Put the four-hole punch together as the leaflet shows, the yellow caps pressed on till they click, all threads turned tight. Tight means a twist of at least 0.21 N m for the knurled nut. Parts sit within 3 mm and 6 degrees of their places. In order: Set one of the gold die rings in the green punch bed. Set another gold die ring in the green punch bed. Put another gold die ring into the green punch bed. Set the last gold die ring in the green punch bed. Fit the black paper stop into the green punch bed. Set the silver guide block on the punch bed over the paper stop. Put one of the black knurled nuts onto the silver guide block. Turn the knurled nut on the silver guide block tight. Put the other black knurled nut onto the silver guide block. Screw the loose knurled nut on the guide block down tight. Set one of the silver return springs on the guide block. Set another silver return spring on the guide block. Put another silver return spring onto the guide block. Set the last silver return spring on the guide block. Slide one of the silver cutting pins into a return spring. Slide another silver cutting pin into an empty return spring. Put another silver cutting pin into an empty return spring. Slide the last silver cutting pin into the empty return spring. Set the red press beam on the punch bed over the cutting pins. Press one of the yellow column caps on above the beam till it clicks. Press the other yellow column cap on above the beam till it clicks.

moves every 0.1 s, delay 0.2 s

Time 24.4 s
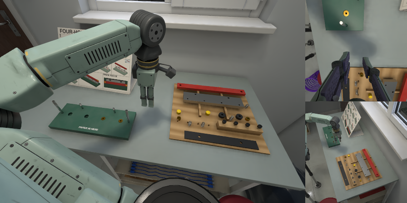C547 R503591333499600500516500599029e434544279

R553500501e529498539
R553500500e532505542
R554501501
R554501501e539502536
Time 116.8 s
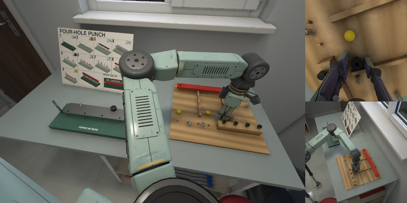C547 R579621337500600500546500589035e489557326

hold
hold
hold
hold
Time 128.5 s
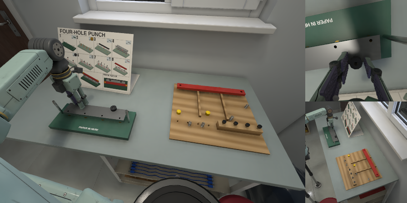C547 R418611347500600500400500506036e421559257

R500500500500448500500
R500500500500447500500
R500500500500448500500
R501499500501450500500
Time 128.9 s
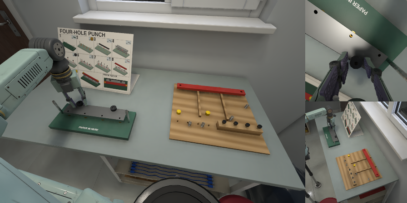C547 R417611347500600499420500440036e422556257

R500500500501448500500
R500500500500448500500
R500500500500448500500
R500500500500448500500
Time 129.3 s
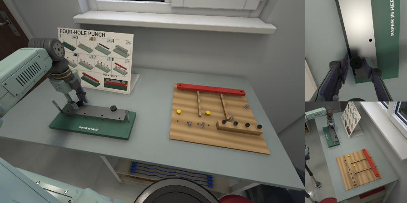C547 R418611347500600500484500401036e423551257

R500500500500449500500e502496500
R500499500500448500500e498506500
R500500500500453500500
R500500500500470500500
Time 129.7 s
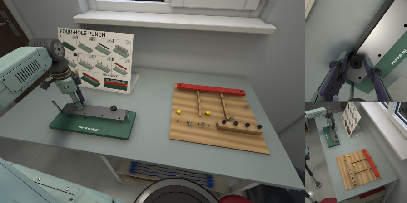C547 R418611347500600500566500425036e424550257

R500500500
hold
R500500500500500500485
hold
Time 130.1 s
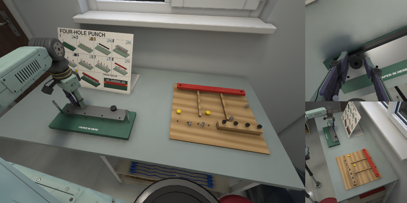C547 R418611347500600500584500445036e424549257

hold
hold
hold
hold
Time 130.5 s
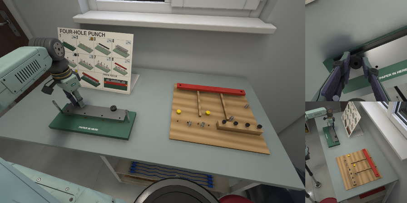C547 R418611347500600500584500446026e424549257

R499500500500504500493
R499500500500522500504
R499500500500541500500
R499500500500550500500
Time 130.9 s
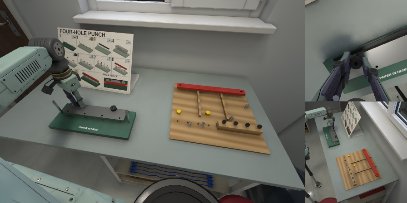C547 R418611347500600500580500440025e424550257

R499500500500552500500
R499500501500552500500
R499500501500553500500
R500500501500552500500
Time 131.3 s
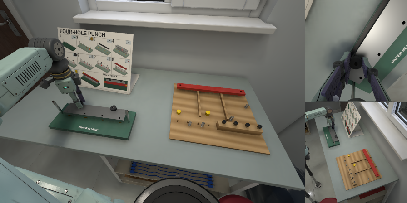C547 R418611347500600500518500402025e423554257

R500500501500553500500
R500500501500553500500
R500500501500552500500e497513502
R500500501500553500500
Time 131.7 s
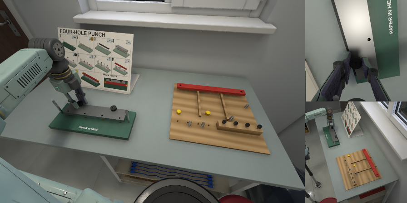C547 R418611347500600500443500418025e422557257

R500500501500552500500
R500500501500553500500
R500500501500552500500
R500500501500551500500
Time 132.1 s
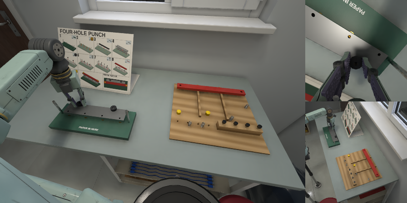C547 R417611347500600500401500483025e421562257

R501500501500552500500
R501500501500552500500
R501500500500552500500
R501500500500552500500
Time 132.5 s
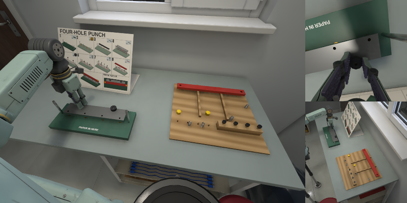C547 R417611347500600500418500558025e420564258

R500500500499552500500
R500500500500552500500
R500500500500551500500
R500500500500551500500
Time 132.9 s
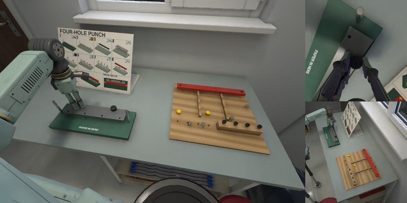C547 R417611347500600500484500599025e420566258

R500500500500552500500
R500500500500552500500e501492499
R500500500500552500500
R500500500500553500500
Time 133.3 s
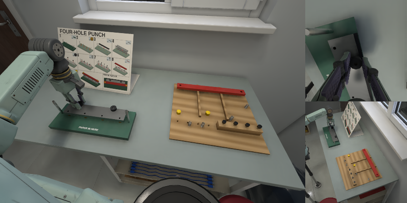C547 R418611347500600500558500582025e420566258

R500500500500548500500
R500500500500529500500
R500500500500511500500
hold
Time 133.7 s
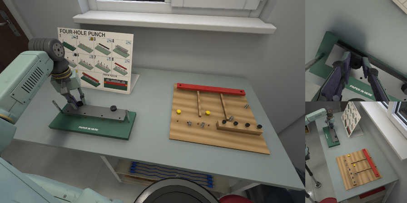C547 R418611347500600500597500523025e420566258

hold
R499500500500500500511
hold
hold
